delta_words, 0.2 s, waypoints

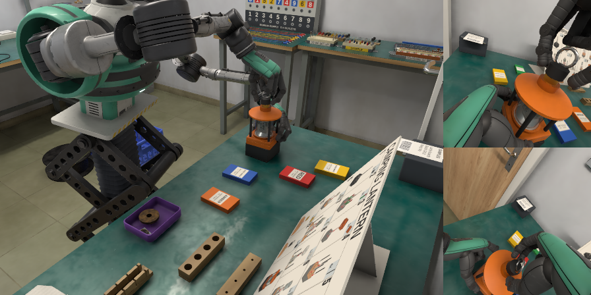R 119 378 895, -1 100 0, 96 0 -29, 32, tips 15 23 124, 24 70 125, 7 70 126, -10 40 66, -22 40 58. L 127 502 907, -42 55 -72, -86 0 51, 70, tips 16 -5 125, 24 -90 126, 6 -91 125, -10 -43 56, -22 -42 51. Base. Camera 561, 0 52 86, 100 1 0

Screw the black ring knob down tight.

R near 1 tipaway 1 ccw 28t500500500i500500500m500500500r500500500l500500501 L right 0 tipaway 0 close 15t501475498i499512501m500512499r500501500l501501501 B500500500
